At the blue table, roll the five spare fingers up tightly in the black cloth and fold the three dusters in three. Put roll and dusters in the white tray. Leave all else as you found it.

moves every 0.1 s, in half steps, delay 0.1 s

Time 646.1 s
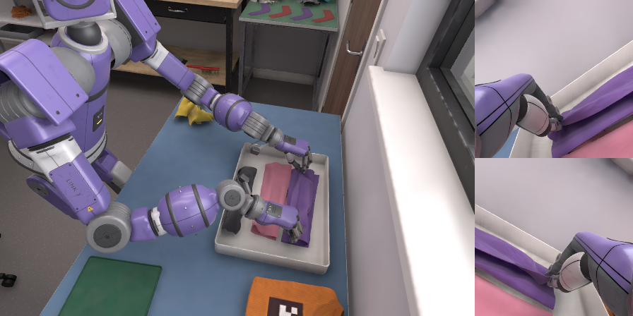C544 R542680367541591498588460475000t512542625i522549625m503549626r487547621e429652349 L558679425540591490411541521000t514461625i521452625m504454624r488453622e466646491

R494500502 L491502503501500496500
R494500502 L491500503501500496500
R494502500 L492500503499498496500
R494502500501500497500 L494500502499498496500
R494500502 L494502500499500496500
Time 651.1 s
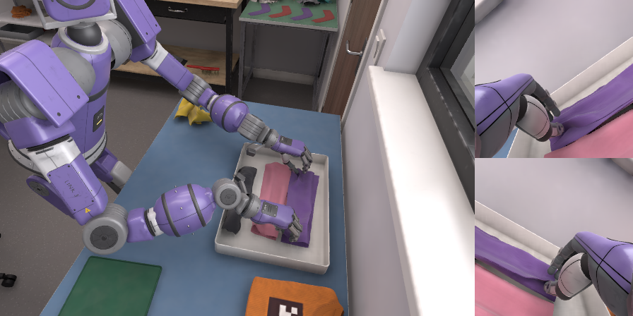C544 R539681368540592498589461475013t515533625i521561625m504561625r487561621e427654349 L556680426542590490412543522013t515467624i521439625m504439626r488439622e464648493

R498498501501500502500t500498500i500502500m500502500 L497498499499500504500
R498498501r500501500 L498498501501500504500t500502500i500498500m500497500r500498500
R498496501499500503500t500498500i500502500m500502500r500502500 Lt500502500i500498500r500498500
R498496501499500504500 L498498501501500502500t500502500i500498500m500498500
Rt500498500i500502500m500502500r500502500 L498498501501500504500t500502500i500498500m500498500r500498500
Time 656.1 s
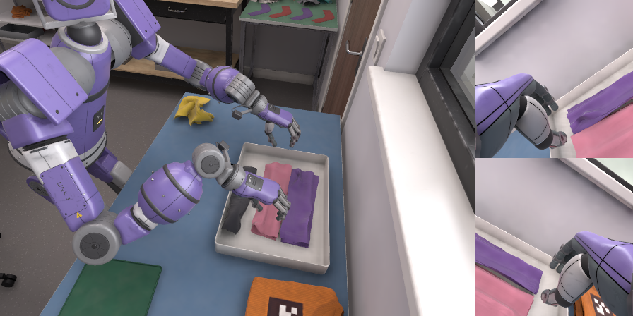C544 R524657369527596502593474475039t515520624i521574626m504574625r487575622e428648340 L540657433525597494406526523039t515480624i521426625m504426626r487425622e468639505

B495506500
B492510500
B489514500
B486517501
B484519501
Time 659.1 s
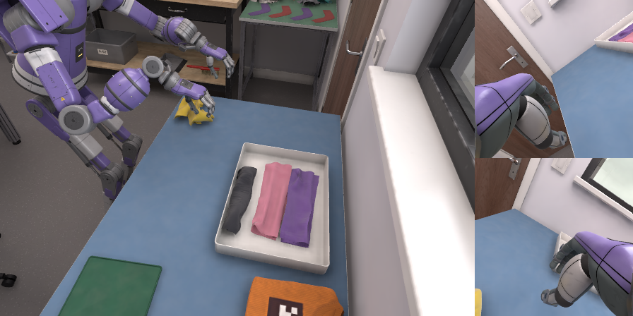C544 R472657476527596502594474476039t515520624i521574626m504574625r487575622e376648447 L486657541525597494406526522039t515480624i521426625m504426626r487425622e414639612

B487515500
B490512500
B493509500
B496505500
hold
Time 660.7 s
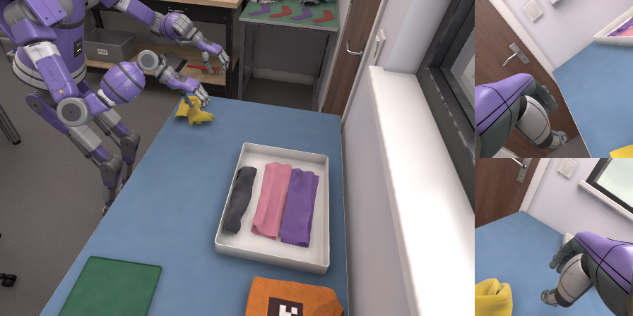C544 R466658486527596502594474476039t515520624i521574626m504574625r487575622e370649456 L481658550524597494407525526039t515480624i521426625m504426626r487425622e409638621

R485504505 L497502492501518504500t500501500
R484506503 L497502491501520504500
R484506503498500501500 L496504493501520504500t500501500m500499499
R484506503 L496504493501518504500
R484506503499498503500 L496504493501518504500
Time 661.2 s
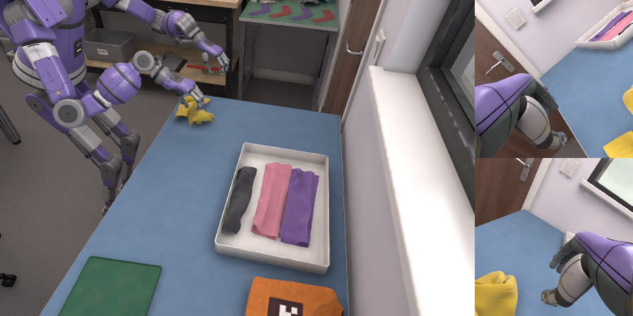C544 R461659487526596502594475477039t515520624i521574626m504574625r487575622e367650455 L480658548519598492412521542041t515481624i521425625m504425625r487424622e410636624

R484506503 L497502492501518502500
R485506505 L497504492501518502500i500499500r500499500
R485506505499498503500 L496506493501518504500
R486506503 L496504493501520504500
R486506503 L496504493501520504500
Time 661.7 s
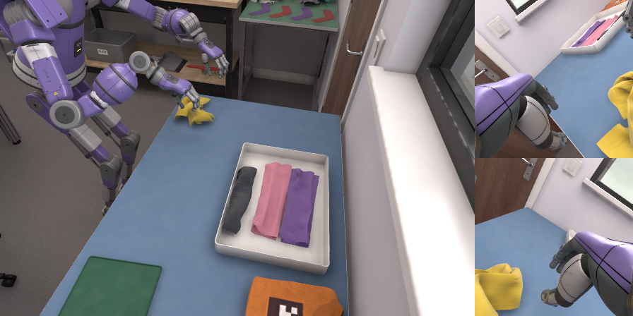C544 R457660488525597502595476479039t515520624i521574626m504574625r487575622e364651455 L479659546515598490420518557042t515482624i521424625m504424625r487424622e411633625

R484506503501500502500 L496506495501518502500t500501500
R486506503499500503500 L494506494501518502500
R487506504499498503500 L494506494503518501500
R487506504 L496504495503518501500
R488506502499500503500 L496504495501520502500
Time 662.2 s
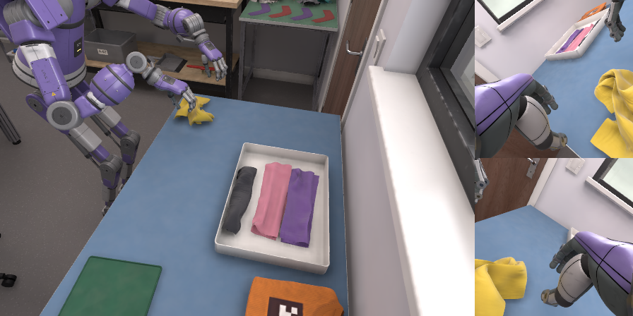C544 R453662489523597502595478480039t515520624i521574626m504574625r487575622e362651454 L478661544512599489430516570043t515482624i521424625m504424625r487424622e412631626

R488506502499500503500 L496506495501520504500
R489506504 L496506493501518504500
R487506504501498502500 L496506493501518502500
R489504504499498503500 L494506494503518501500
R489506504499498503500 L494508496503518501500
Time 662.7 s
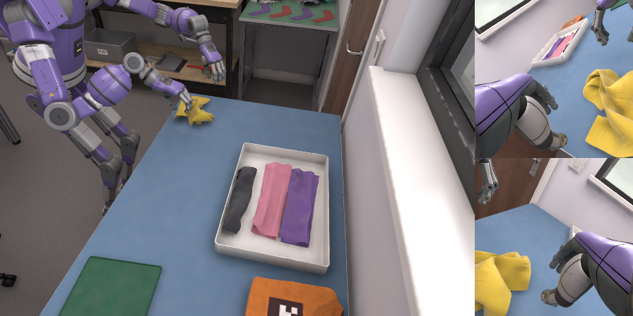C544 R450664490521598501596479481039t515520624i521574626m504574625r487575622e359652454 L476662542507599489444514581043t515482624i521424625m504424625r487424622e414629626

R489506506499500503500 L494506494501520502500
R490506508499500504500 L494508494501520502500
R490506509 L492508496502518499500
R490506509499498503500 L492510496502518499500
R490506509499498503500 L492508496503520501500
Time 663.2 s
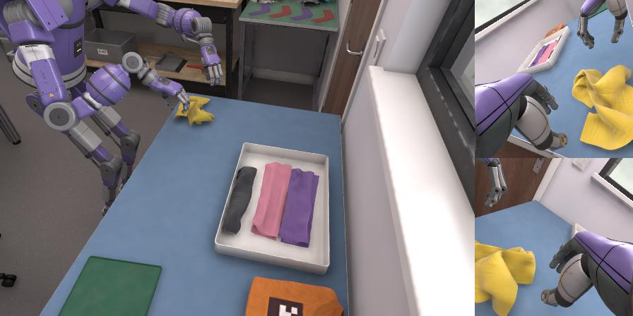C544 R447665492519598500597482482039t515520624i521574626m504574625r487575622e359652454 L474665541505599489459512590043t515482624i521424625m504424625r487424622e416628624

R492506509 L492508494501520502500
R493506511499500503500 L492508494501518502500
R491506511499498504500 L492510496503518501500
R491504511499498504500 L492510496503518501500
R494506513 L492510496503520501500
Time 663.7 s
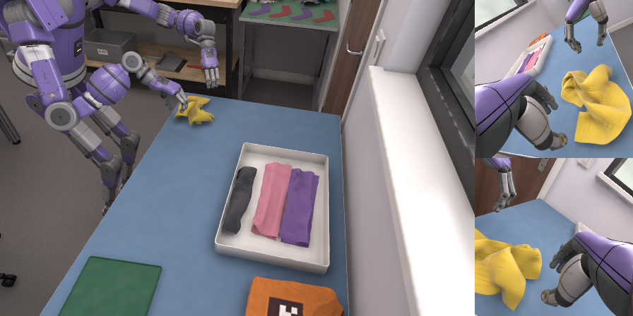C544 R445667494516599500597484483039t515520624i521574626m504574625r487575622e358653456 L472667540502600490475510596043t515482624i521424625m504424625r487424622e417628622

R494506513499500503500 L492510496502520499500
R494506513499498504500 L491510497502518499500
R494506515499498504500 L491510497502518499500
R494506515e508500504 L491512497503518501500
R494506515499500503500 L492512496503518501500
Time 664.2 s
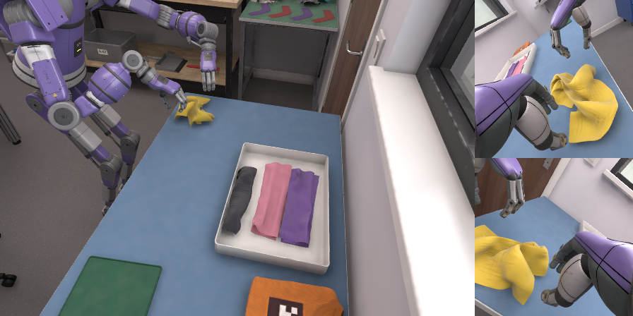C544 R443669498513599499598487484039t515520624i521574626m504574625r487575622e359654458 L470670539501600492493508599043t515482624i521424625m504424625r487424622e419629619

R496504512499500503500 L492510496500518500500
R497504509499498504500 L493508498500514500500
R496504508 L493506498502510499500
R497502505 L497504499502506499500
hold
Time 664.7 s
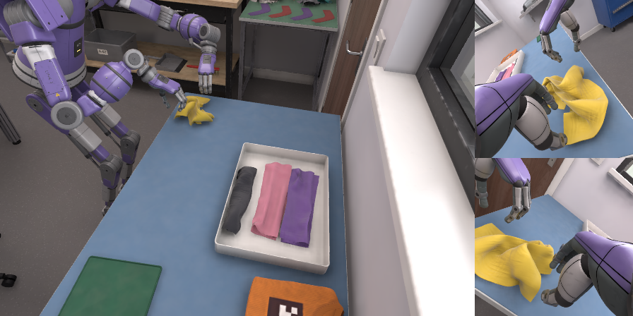C544 R442670501510599499598490485039t515520624i521574626m504574625r487575622e361655459 L468672538500600493506507600043t515482624i521424625m504424625r487424622e420629617

hold
hold
R501502502 L498502501500502500500
R499504504500502500500t500501500i500499500r500498500 L498504501t500499500i500501500
R500506506499502498500m500499500 L499510503500504500500
R499508509499502496500t500502500i500497500m500497500r500497500 L499514503500506500500r500501500
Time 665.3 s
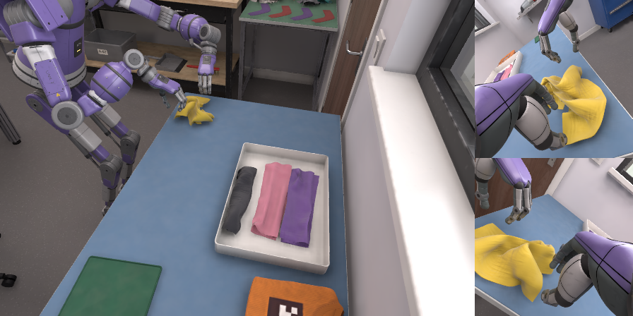C544 R442670501511599498598489484039t515520624i521574626m504574625r487574622e361655460 L468673538500600493507507599043t515482624i521424625m504424625r487424622e420629616

R497510511499502496500t501507499i500496499m500498499 L499516503500506500500t500495499i500503499m500501500
R498512513499502496500t500502500i500498500m500498500r500498500 L499516504500508500500t500499500i500501500r500502500
R500512513499502496500t500505499i500497500m500498500 L499518504500508500500t500495500i500503500
R499514511t501512497i500493498m500496499r500498500 L499518504500506500500t500501500i500500501m500501500
R497514511501502497500t500500501i500499500m500499500 L499516503500506500500t500496500i500502500
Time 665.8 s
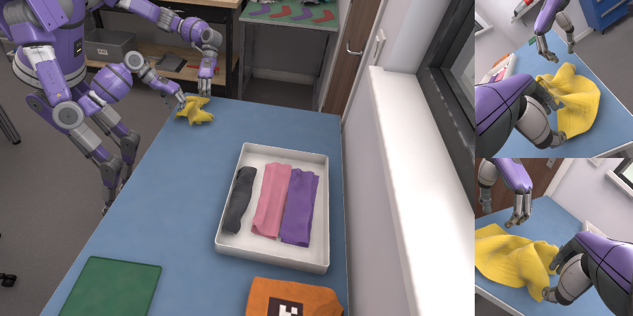C544 R442673504514599497598486483029t515526624i521569625m504570625r487571622e359656462 L467677539499600493514507599037t515478624i521427625m504425625r487425622e420630615

R499514509t500506499i500496499m500498499 L499514503t500502500i500499500
R500514506499502498500t499493502i500503501m500500501 L498514501500502500500
R499514503 L500514500500502500500e502498499
R499516503t500494501 L500512500
R498516501 L503510501
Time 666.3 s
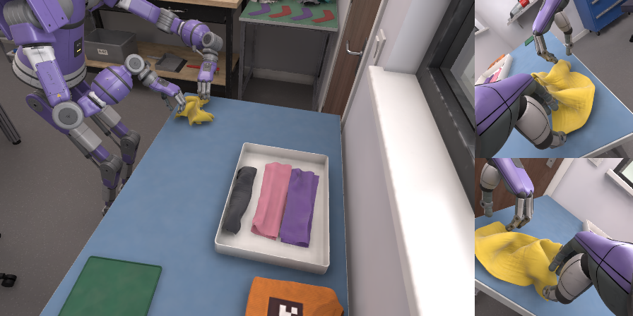C544 R441677506515599497597484482028t515526625i521568625m504569625r487570622e357658464 L467681540499600493517507598038t515480624i521426625m504426625r487426622e420631614

R500516500 L500512500
R500516500 L500512500
R500516500 L500512500
R498516501 L500510500
R500518500 L500508500
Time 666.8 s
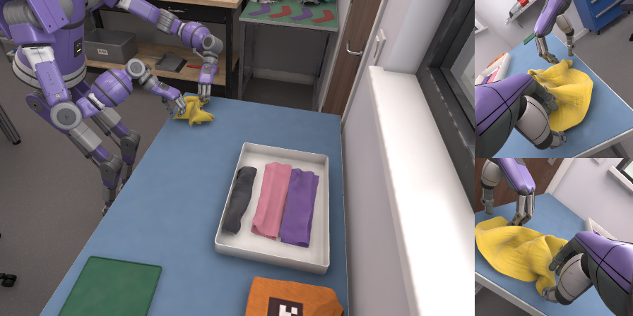C544 R441681506515599497597484482030t515524624i521569625m504569625r487570622e355658464 L467684540499600493517507598039t515480624i521426625m504426625r487426622e419632613

R500518500 L500508500
R500516500 L500508500
R500514500 L500506500
R500510500 L500504500
R500506500
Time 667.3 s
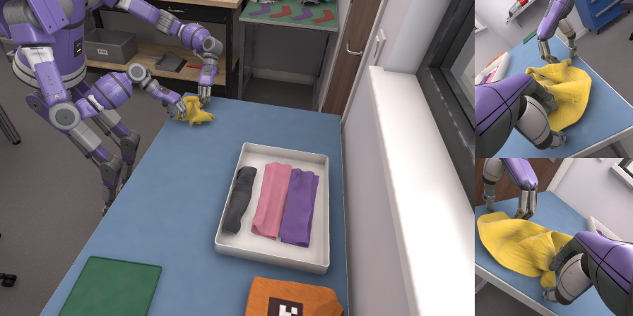C544 R441685506515599497597485482030t515524624i521569625m504569625r487570622e354659464 L467686540499600493517507598039t515480624i521426625m504426625r487426622e419632613

L500502500
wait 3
L500502500
hold
L500504500
R500504500t500503500i500498500m500497500r500497500 Lt500498501i500503500m500502501r500503500
R503504501t500505500i500496500m500495500r500495500 L499504498t500496500i500505500m500504500r500505500
R504504501t500505500i500496500m500495500r500495500 L499504496t500495500i500505500m500505500r500505500
R506504498t501506500i500496500m500495500r500495500 L498504494t500494500i500505500m500505500r500505500
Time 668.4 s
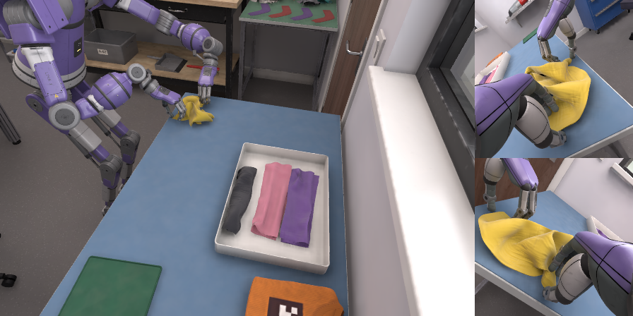C544 R441686507515599497597485482026t514525625i521566625m504565625r487566622e353659465 L467686540499600493517507598035t515479625i521430625m504429625r487429622e419633612

R508502497t501507500i500496500m500495500r500495500 L499504492i500505500m500505500r500505500
R508502497t501507499i500496500m500495500r500495500 L499504492t501494500i500505500m500505500r500505500
R508502497t500507499i500496500m500495499r500495500 L499504492t500492499i500505500m500505500r500505500
Rt500506500i500496500m500494500r500495500 L497504492t500491499i500505500m500505500r500506500
R506500498i500495500m500495500r500495500 L497504492t500491499i500505500m500505500r500506500
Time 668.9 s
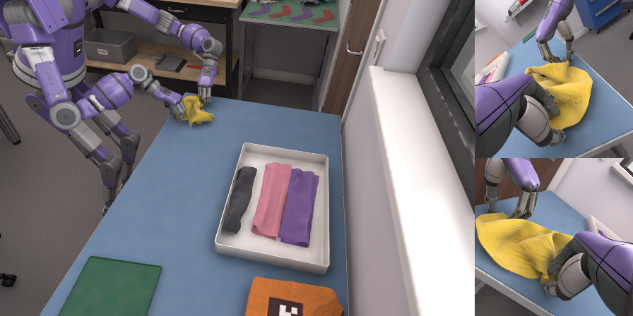C544 R442686506515599497597485482010t515534624i521560625m504557625r487558622e354659465 L467686539499600494517506598024t515476625i521438626m504437625r487437622e419633612

R506502500t500504500i500495500m500495500r500495500 L497502492i500506500m500505500r500506500
R504504501t500505500i500495500m500495500r500495500 L498502494t500494500i500506500m500505500r500506500
R502504499t500506500i500495500m500495500r500495500 L500502494t500494500i500506500m500505500r500506500
R502506499t501507500i500494500m500495500r500494500 L500504494t500494500i500506500m500505500r500506500
Rt501510499i500493499 L500504494t500493499i500506499m500505500r500506500
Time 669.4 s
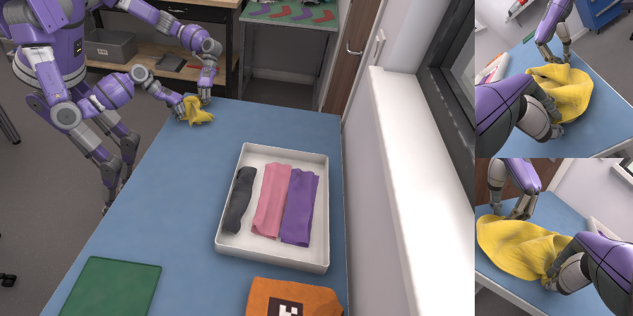C544 R443686506515599497597484482001t514536626i521555626m504550626r487550622e355659465 L467686537499600493517507598008t515469625i521446626m504445625r487447622e420633611

R499506498t501511498i500492498 L500504494t500491499i500506498m500505500r500505500
Rt502521493i499488496m501493497 Lt501492499m500505500
R501504497t504535485i498480492m501488494 Lt500493500m500505500
Rt506546475i497475487m501485491 Lt500491499
Ri497475487m502485491 Lt500490499
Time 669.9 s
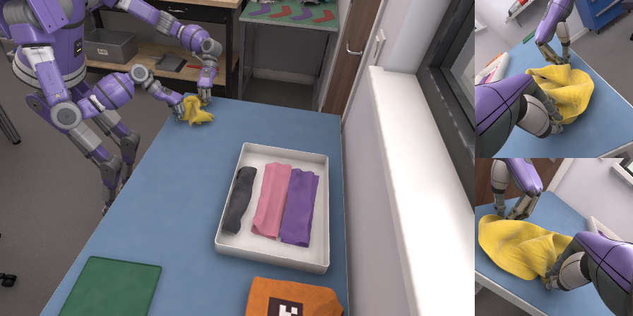C544 R443686506515599497597485482000t513537626i520551626m502550627r487547622e355659465 L467686537499600493517507598000t515465626i521451625m504452626r487453622e420633610

Lt500489498
R500504500 L499502498i499500500
Lt502479492i499509496m501505497
Lt505466484i498517492m501509495
R500506500 L502502499t507459476i497524488m501511493
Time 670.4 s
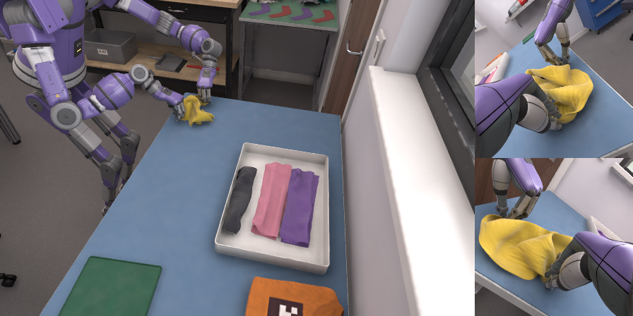C544 R443686506515599497597484482000t514538626i522552626m504550627r487547622e355659465 L466686536499600493517507598000t514459625i522448626m504455625r487453622e420633611

L502502499t506461477
hold
L500502500
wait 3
R500502500 L502500499
L502498499
R502500499 L500496500
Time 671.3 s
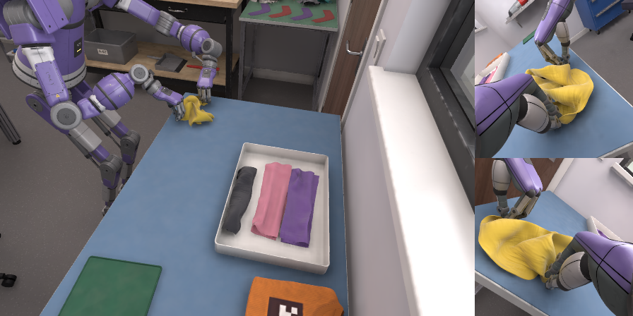C544 R443686506515599497597485482000t514539626i522552626m504550627r487547622e355659465 L467686536499600493517507598000t515457625i522449626m505457623r487453622e420633610

R500498500
hold
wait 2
Ri496476488
R500500500 L500498500
R499496498 L500496500500498500500
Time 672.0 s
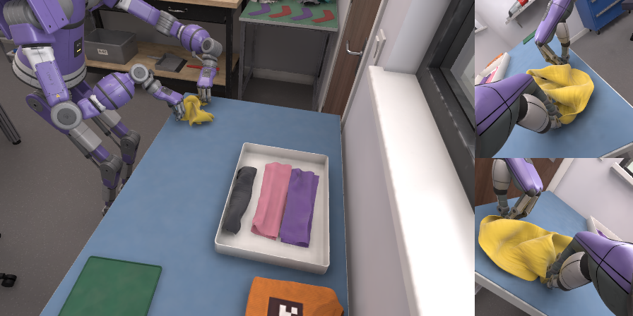C544 R443685506515599497597484482000t512540625i522551626m504551627r487547622e355659465 L467686536499600493517507598000t515457624i522449626m505457623r487453622e420633611

R499492498 L500492500500494500500
R501488496499500498500 L499488503498492501500
R501484496 L499482504498490501500
R501482496 L497480505498488501500
R500482494499500498500 L497480503498486501500
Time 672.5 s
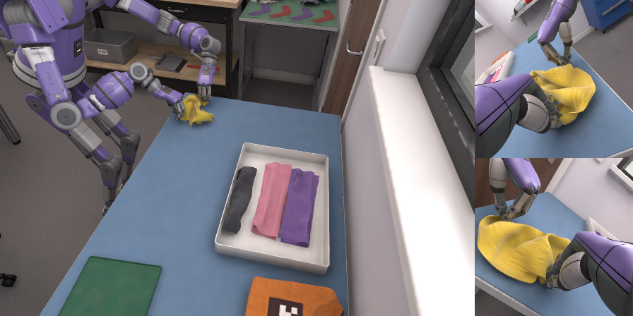C544 R443683505516599497597484482000t512540625i522550626m504551627r487547622e355658464 L466683537499600492512508599000t515457624i522449626m505457623r487453622e419633613

R500482494 L499482503498486501500
R500484494501500497500 L501484502498486501500
R500486494 L499486504498486501500
R500488494499500498500 L499488503497486499500
R501488496499500498500 L499490503497486499500
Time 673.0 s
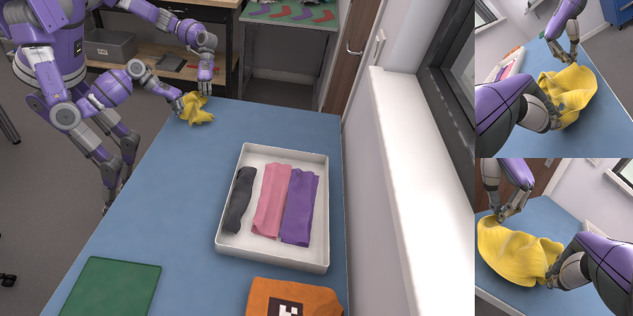C544 R443679504517598497597482482000t512540625i522550626m504551627r487547622e355658463 L466678538500600491499509600000t515456624i522448626m505457623r487453622e417632618

R503488495501500497500 L499490503498486501500
R502490493501500497500 L499488503498486501500
R502492493501500497500 L499490503497486499500
R502492493501500497500 L499492503497486499500
R504490492501500497500 L499492503498486501500
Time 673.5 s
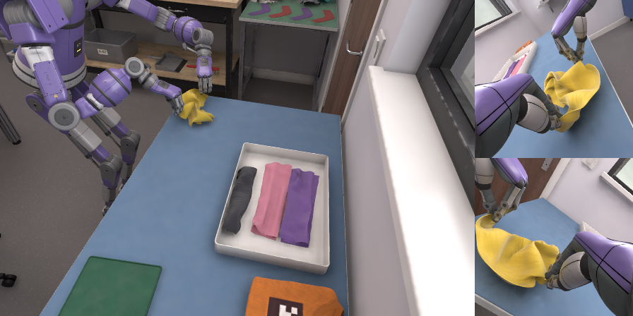C544 R444676502520598498596480481000t512540625i522550626m504551627r487547622e355657462 L466675538502599489486511598000t515456624i522448626m505457623r487453622e415632622

R504490492501500497500 L499490503498486501500
R504492494501500497500 L499492503497486499500
R503492495501500497500 L499492503497486499500
R504492492501500497500 L499492503497486499500
R504492492501500497500 L499492503497486499500
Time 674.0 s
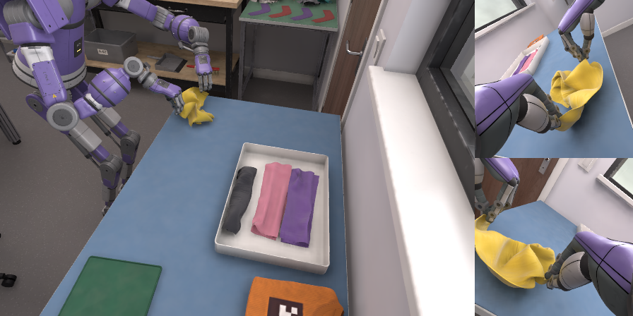C544 R445673501522598499596478481000t512540625i522550626m504551627r487547622e355657460 L466673539504599487473513595000t515455624i522448626m505457623r487453622e412632625

R504492494501500497500 L499494503498486501500
R504492494501500497500 L501492502498486501500t505464479
R504492492501500497500 L500492500497486499500
R502492493503500497500 L498492501497486499500
R503492495 L498492501497486499500e494496508
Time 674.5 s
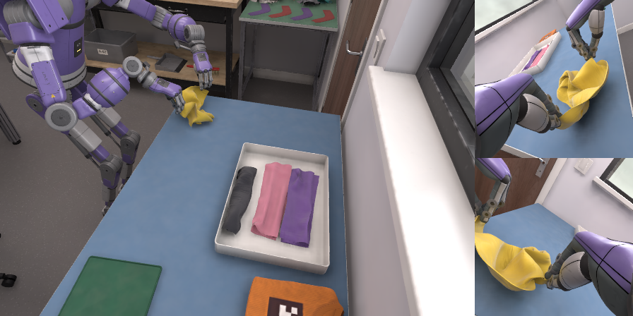C544 R446671499524597500595476481000t512540625i522550626m504551627r487547622e355656459 L466671539506599486461515591000t515455624i522447626m505456623r487453622e410633627

R504492494501500497500 L499492503499486498500
R506490494 L501492502499486498500
R504492492501502497500 L498492501498486501500
R503490495 L500490500497486499500
R503490495501500497500e503494489 L501488502497486499500
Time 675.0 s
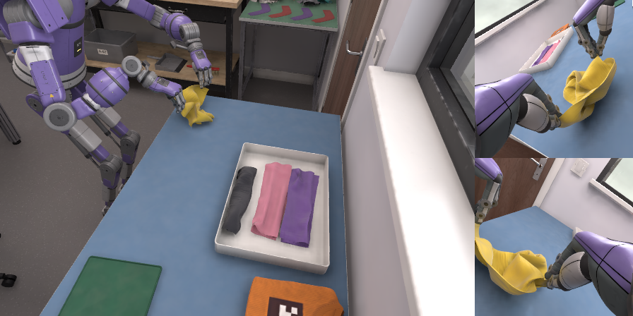C544 R447669497526596501595474480000t512540625i522550626m504551627r487547622e355655458 L465669540509599485449517585000t515455624i522447626m505457623r487453622e408633629

R504488494501500497500 L501490502497486499500
R504490494501500497500 L500490500497486499500
R504490494501500497500 L500490500497488499500
R504490492501502497500 L498490501499488498500
R504490492501502497500 L498490501499486498500
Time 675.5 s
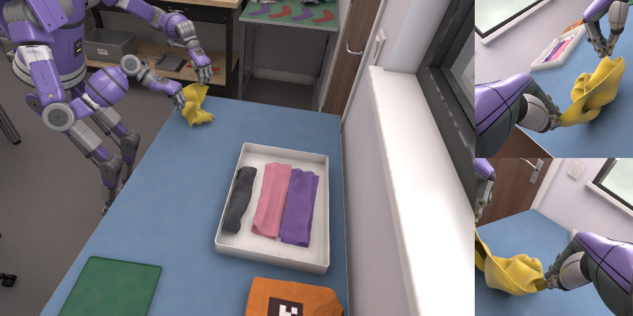C544 R448666496529596503594473480000t512540625i522550626m504551627r487547622e355654456 L466666540512598484440520577000t515455624i522447626m505457623r487453622e407634629

R504490494501502497500 L500490500497486499500
R504488494501500497500 L500488500497486497500
R505488496501500497500 L500490500499486496500
R504488494501502497500 L500490500499486498500
R504488494501502497500 L500488500497486499500
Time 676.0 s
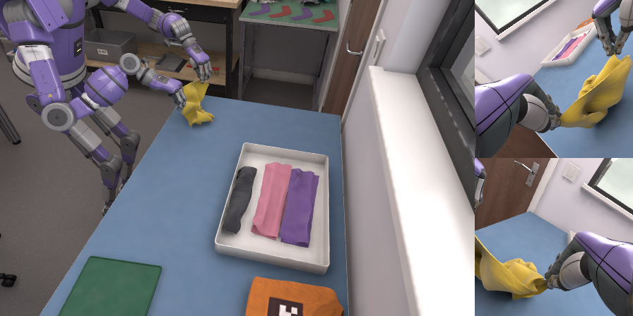C544 R449663494531595503593471478000t512540625i522550626m504551627r487547622e356653455 L466663540516597484431523568000t515455624i522447626m505457623r487453622e405637628

R504488494501502497500 L500488500497486497500
R504490494501502497500 L500490500499486496500
R506490494501502497500 L502488499499488496500
R506488494501502497500 L502488499499488496500
R505488496501502497500 L500488500499486496500
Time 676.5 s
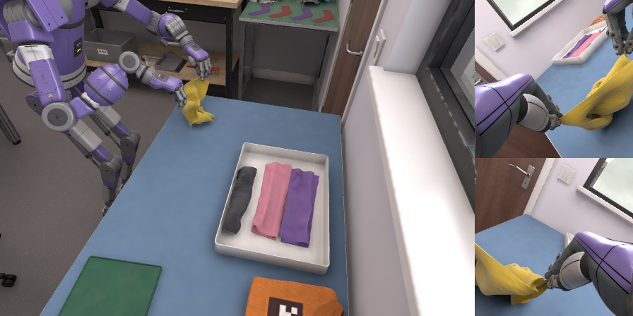C544 R451660492533594504592469476000t512540625i522550626m504551627r487547622e357653455 L466660540520597485423526559000t515454624i523448626m505456623r487453622e404639626

R505488496501502497500 L500488500497486497500
R504488494501502497500 L502488499497486497500
R504488494501502497500 L502488499499486496500
R504490494 L500490500499486498500
R505490496501502497500 L500490500499488498500
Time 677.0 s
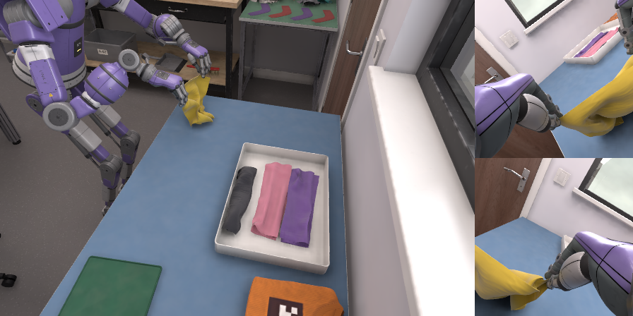C544 R452657491535594505591467474000t512540625i522550626m504551627r487547622e358653455 L466656540525596486417529548000t515454624i523447626m505456623r487453622e403642623

R505492496 L502492499499492498500
L501496497499494498500
R501498497 L499498498
hold
hold
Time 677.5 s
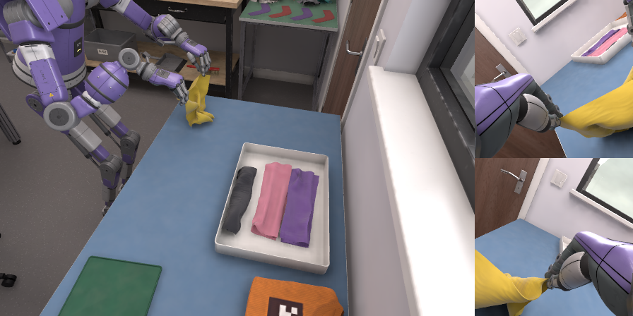C544 R453655490536593505590466473000t512540625i522550626m504551627r487547622e359652455 L467655540528595487414531541000t515454624i523447626m505456623r487453622e403644621

hold
hold
hold
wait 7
R500494500 L503494501
R503488501 L503486501499498498500
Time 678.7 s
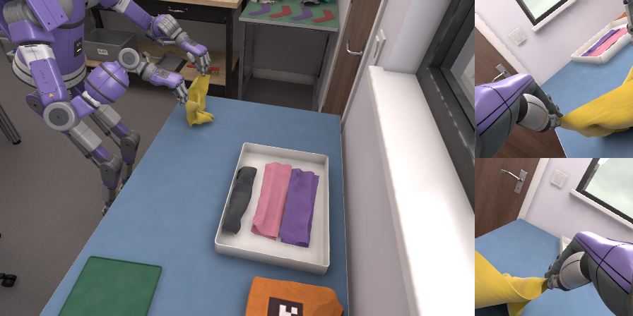C544 R453655490536593505590466473000t512540625i522550626m504551627r487547622e359652455 L467655540528595487414531541000t515454624i523447626m505456623r487453622e403644621

R506476500501500497500 L505476503499496498500
R506466498 L507466502497496499500e518488498
R507456496501502497500 L508454504499494498500
R509450497501502497500 L508450506499494496500
R509446497501500496500e534482495 L510446505499494496500
